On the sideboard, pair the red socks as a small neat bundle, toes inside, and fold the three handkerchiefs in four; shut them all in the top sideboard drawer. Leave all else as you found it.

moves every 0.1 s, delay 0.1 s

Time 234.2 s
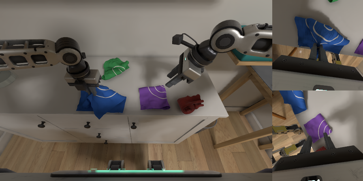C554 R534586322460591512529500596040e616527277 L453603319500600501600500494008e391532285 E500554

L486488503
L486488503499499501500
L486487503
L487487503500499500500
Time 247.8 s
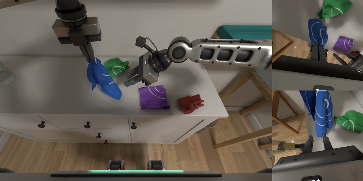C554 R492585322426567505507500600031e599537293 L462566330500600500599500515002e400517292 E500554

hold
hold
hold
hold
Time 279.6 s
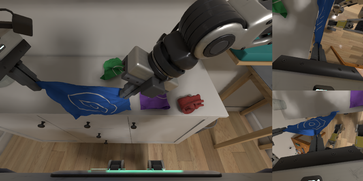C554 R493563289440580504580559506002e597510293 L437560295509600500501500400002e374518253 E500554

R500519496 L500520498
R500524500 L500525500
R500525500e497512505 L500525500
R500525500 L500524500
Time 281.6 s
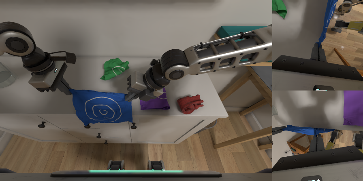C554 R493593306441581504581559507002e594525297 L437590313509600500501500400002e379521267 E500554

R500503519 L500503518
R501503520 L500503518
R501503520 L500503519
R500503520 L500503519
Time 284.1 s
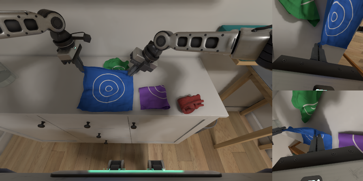C554 R494599344441581504581559506002e584536302 L437596350509600500501500400002e396523290 E500554

R501501506
L500500502
hold
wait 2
R500500497 L499501495502500499500
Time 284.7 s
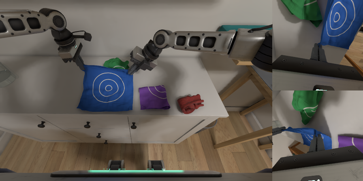C554 R494599347441581504581559507002e582537302 L437596352509600500501500400002e398523291 E500554

R500500493 L498502490503500499500
R500500490 L498501487504500499500
R501501490e504495499 L499501487504500498500
R501502491e502495500 L499501487503500498500
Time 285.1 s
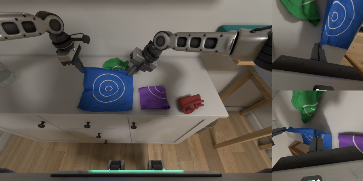C554 R494599344441581504581559507002e584536302 L437597349510599504501504400002e394523288 E500554

R501501491 L499502487503500498500
R501501491 L499502488503499498500
R501501491 L498501488504499499500
R501503490 L498503487505500499500
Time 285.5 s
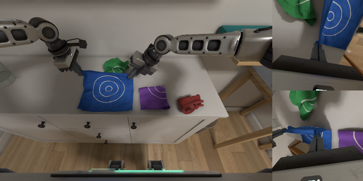C554 R494600340441581504581559507002e585535301 L437598343513599509501509400002e389524282 E500554

R501504489 L499505487505500499500
R501505489 L499506487505500499500
R501506488 L498506487505500500500
R501506488 L498506487505499500500
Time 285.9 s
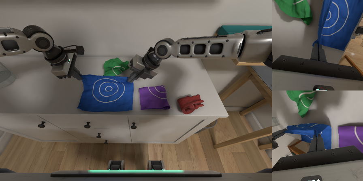C554 R494601335441580504581559507002e587535300 L437600338514598516502516401002e384525276 E500554

R501506488 L498506487505499499500
R501506489 L498506487506500499500
R502506489 L498506487506500500500e493501486
R502506489 L498506487505499500500
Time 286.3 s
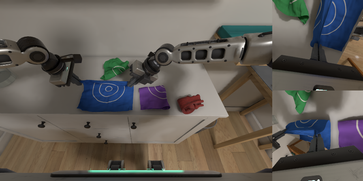C554 R494604330441580504580559507002e588535300 L436602332515596524503524403002e380526270 E500554

R502506488e501496500 L498506488505499500500
R501508488499501499500 L498508488505500500500
R501509488499502499500 L497509489505500500500
R501509488498502499500 L497510489504499501500
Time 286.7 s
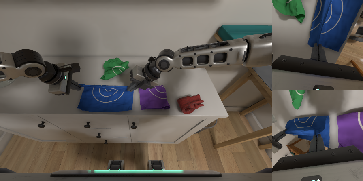C554 R494606325441580504580559506002e589534299 L436605327516594532503532405002e377527265 E500554

R502509488498502499500 L498511489504499501500
R502509489498502498500 L498510490504499501500
R502509488499502498500 L498510489504500501500
R501510488499503499500 L497510489504500501500
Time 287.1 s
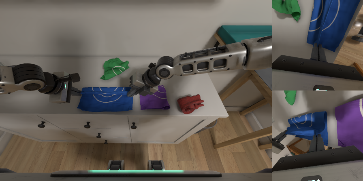C554 R494610320441581503581559503002e589535299 L436609323515591538504538407002e376529261 E500554

R501510488498503499500 L497511489504499501500
R502509488498502499500 L497511489504499501500
R502509489498502499500 L497510491504499501500
R502506493 L498506494
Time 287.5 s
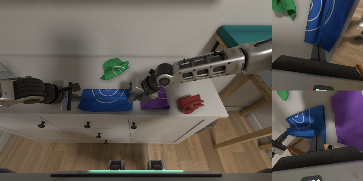C554 R494613315442581504581558499002e589537299 L436613318514589543504543410002e375532258 E500554

hold
hold
hold
R501502498 L498502497
R500504495 L499504495
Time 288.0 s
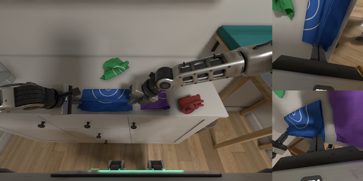C554 R494615313442581503581558498002e589537299 L436615316514588545504545411002e375532257 E500554

R499505493e498501501 L499505493
R499505493 L500505493
R499504493 L500505492
R499504493 L501504493
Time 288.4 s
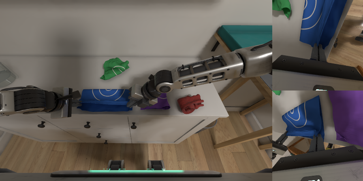C554 R493616310442582504582558498002e588538299 L436616314513588545504545411002e374533256 E500554

hold
L500501499
hold
hold
hold
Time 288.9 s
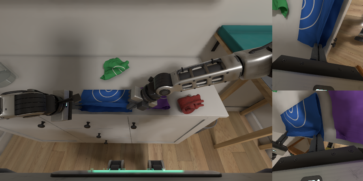C554 R493617309443582503582558498002e588539299 L436617312513588545504545411002e374534256 E500554

R501499500500500500510 L499499500501500500510
R502498500500500500517 L499498499501500500517
R502497500 L499497498
R501497500500500500509 L499497499500500500509
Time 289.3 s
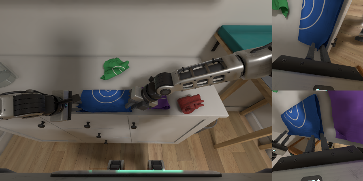C554 R493617309443582503582558498019e589539299 L436617311513588546504545411019e374533255 E500554

R501497500 L499498499
R501497500500500500504 L499498499500500500504
R502496500 L499497499
R503495500500500500503 L499496498499499500503
